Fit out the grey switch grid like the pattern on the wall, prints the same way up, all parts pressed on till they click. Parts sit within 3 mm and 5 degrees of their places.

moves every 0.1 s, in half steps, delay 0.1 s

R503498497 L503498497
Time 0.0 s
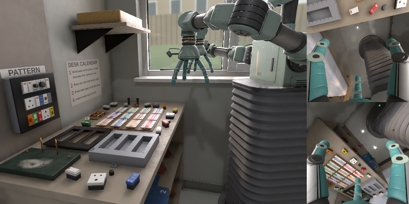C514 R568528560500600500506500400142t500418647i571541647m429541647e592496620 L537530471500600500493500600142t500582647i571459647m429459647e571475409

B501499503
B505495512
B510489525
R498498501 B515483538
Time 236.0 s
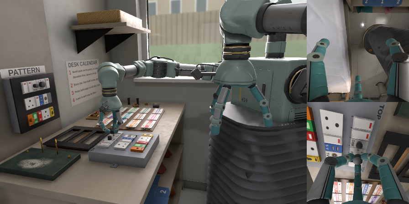C514 R454578450500600500419500558021t500482647i515509647m483510646e505517499 L548541370500600500474500597142t500582647i571459647m429459647e589494314

hold
R505496503
R507496502
hold
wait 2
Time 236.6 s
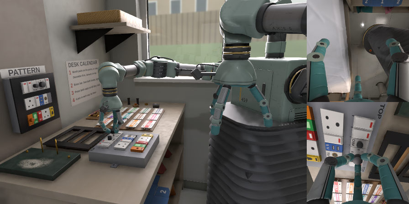C514 R454577450500600500419500558021t500482647i515509647m483510646e506517499 L548541370500600500474500597142t500582647i571459647m429459647e589494314

hold
R502500501
R502500499
R502502499
R502502499
R502506499
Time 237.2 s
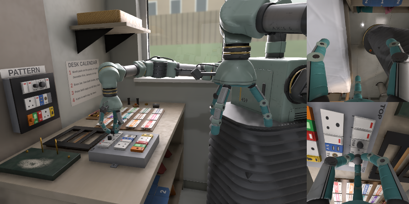C514 R454578450500600500419500558021t500482647i515509647m483510646e505517499 L548541370500600500474500597142t500582647i571459647m429459647e589494314

R502508501
R502510501
R502510501
hold
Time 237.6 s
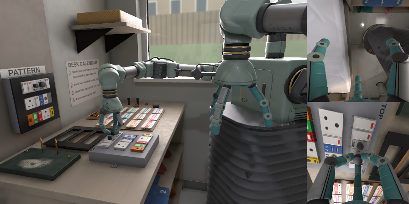C514 R454580450500600500419500558021t500482647i515509647m483510646e505518499 L548541370500600500474500597142t500582647i571459647m429459647e589494314

hold
R504500501
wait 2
R502498501
Rt500505498i494497498m505496498
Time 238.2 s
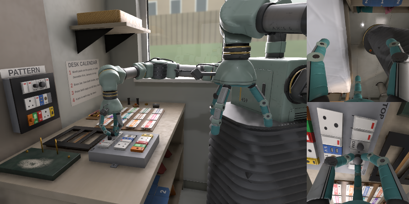C514 R454580450500600500419500558021t500482647i515509647m483510646e505519499 L548541370500600500474500597142t500582647i571459647m429459647e589494314

Rt500502499i498499499m502499499
Rt500499500i501500500m499500500
Rt500498500i502501500m498501500
Rt500496500i503501500m498501500
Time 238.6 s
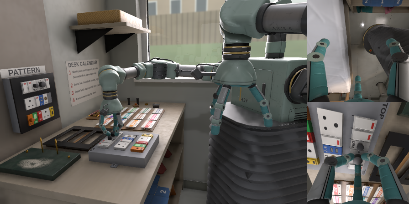C514 R454580450500600500419500558024t500481647i516510647m481511647e505519499 L548541370500600500474500597142t500582647i571459647m429459647e589494314

Rt500496500i504502500m497502500
Rt500494500i506503500m496503500
Rm498502500
Rm499501500
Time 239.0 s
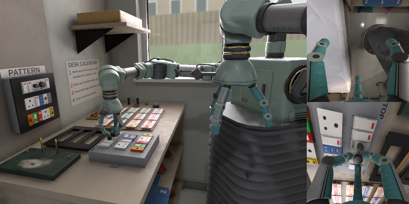C514 R454580450500600500419500558034t500475647i521512647m478513647e505519499 L548541370500600500474500597142t500582647i571459647m429459647e589494314

hold
R502496501
R502486501
R502478501t500504500i495498500m504497500
R502472501t500505500i495497500
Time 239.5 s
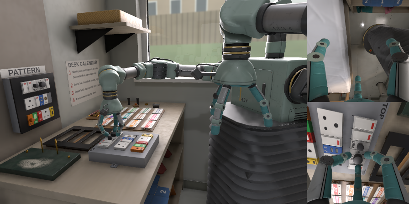C514 R454580450500600500419500558037t500474647i523513647m478513647e505518499 L548541370500600500474500597142t500582647i571459647m429459647e589494314

R503472503t500505500i495497500m504497500
Rt500505500i495497500m505497500
R504488505t500505500i495497500
Rt500505500i495497500m505497500
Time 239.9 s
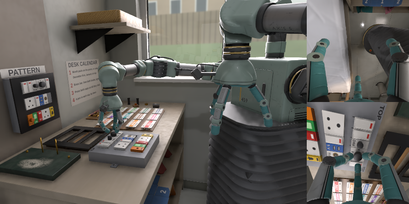C514 R454576450500600500419500558023t500480647i517510647m483510647e506516499 L548541370500600500474500597142t500582647i571459647m429459647e589494314

R502496506t500505500i494497500m505497500
Rt500505500i494497499m505497500
Rt500505500i494497499m505497500
R503498503t500505500i495497500m505497500
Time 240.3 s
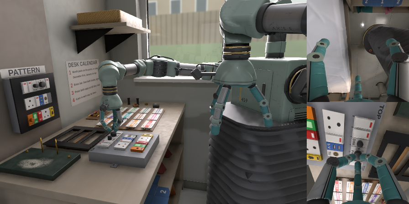C514 R454576450500600500419500558010t500487647i510506647m488507647e506516499 L548541370500600500474500597142t500582647i571459647m429459647e589494314

Rt500505500i496497500m505497500
Rt500505500i495497500m505497500
Rt500505500m505497500
Rt500506497i492495495m508495495
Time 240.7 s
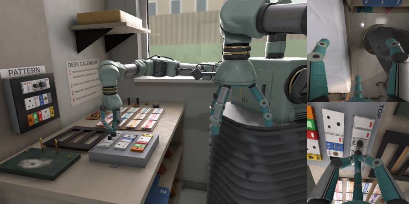C514 R454576451500600500419500558000t500492647i507504648m493504648e506516500 L548541370500600500474500597142t500582647i571459647m429459647e589494314

Rt500506497i492496496m508496496
Ri493496496
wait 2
R502510501m507496496
R502522501
R502534501
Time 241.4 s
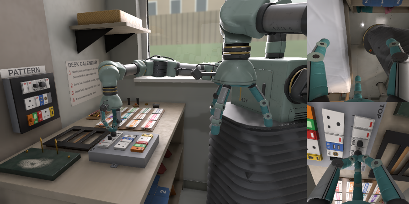C514 R454577451500600500419500558000t500492647i506503648m494504648e506517500 L548541370500600500474500597142t500582647i571459647m429459647e589494314

R502538501
R503536503
R503536503t500520488i476486481m524486481
Rt500533475i462478460m538478460
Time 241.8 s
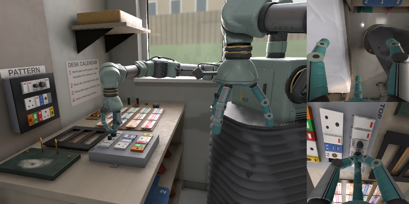C514 R454578450498600500419499558000t500493647i505503647m494503647e505518500 L549541370500600500474500597142t500582647i571459647m429459647e589494314

Rt500539465i456475443m544475443
Ri457475444m544475444
Ri457475445m543475445
R503528503
R503514503
R503498503t500537468i458475447m543476447
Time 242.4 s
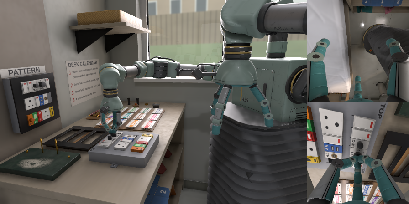C514 R454579450499600500419499558000t500495646i504503646m495503646e505518499 L548541370500600500474500597142t500582647i571459647m429459647e589494314

R504486505t500525479i467481465m533481465
R504474507499502498500t500500495i494496491m506497491
R509474522500510500500t500480501i517509500m484510500
R517478543500522500500t500479502i519512502m481512502
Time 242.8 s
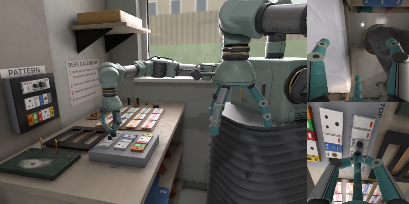C514 R454577451500600500419500559002t500489644i507503643m493503643e506516500 L548541370500600500474500597142t500582647i571459647m429459647e589494314

R529492583500542500500i517511503e509508589
R538500622500564500500e519516628
R546506655500582500500m497502500
R551506675500594500500
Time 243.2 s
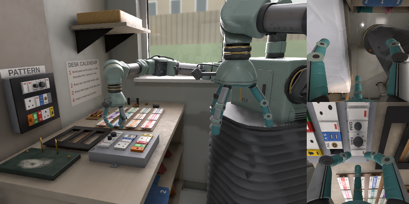C514 R459576466500600500439500579039t500472647i524514646m476514647e508517517 L548541370500600500474500597142t500582647i571459647m429459647e589494314

R556506686500598500500
R559508689500602500500
R559508689500602500500
R559508687500602500500
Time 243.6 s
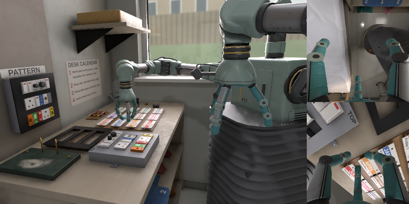C514 R467578495500600500487500599040t500472647i524514646m476514646e519520544 L548541370500600500474500597142t500582647i571459647m429459647e589494314

R557508688499602498500
R557508688499602498500
R558508689499602498500
R558506689500602500500
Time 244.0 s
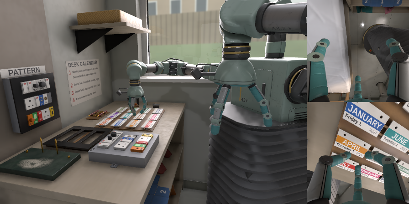C514 R475579524500600500540500591040t500472647i524514646m476514646e534523563 L548541370500600500474500597142t500582647i571459647m429459647e589494314

R559506687500602500500
R559506687502602499500
R559508687502602499500
R559508687502602499500
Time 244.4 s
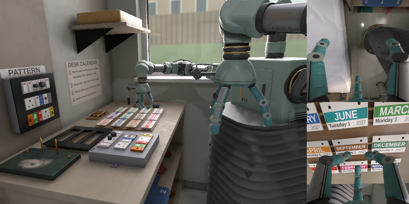C514 R484581553500600499582500557040t500472647i524514646m476514646e551525576 L548541370500600500474500597142t500582647i571459647m429459647e589494314

R557506688502602499500
R557506688502600499500
R558506683500598500500
R554506672500592500500
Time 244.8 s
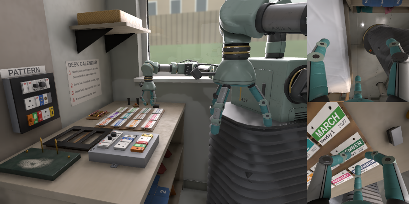C514 R492582582500600499600500507040t500472647i524514646m476514646e563527581 L548541370500600500474500597142t500582647i571459647m429459647e589494314

R546504643500578500500
R536502610502560499500
R524502568502538499500
R513504536
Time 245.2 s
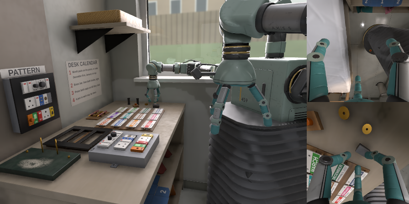C514 R498583602500600499595499470040t500472647i524514646m476514646e566527583 L548541370500600500474500597142t500582647i571459647m429459647e589494314

R506502515
hold
hold
hold
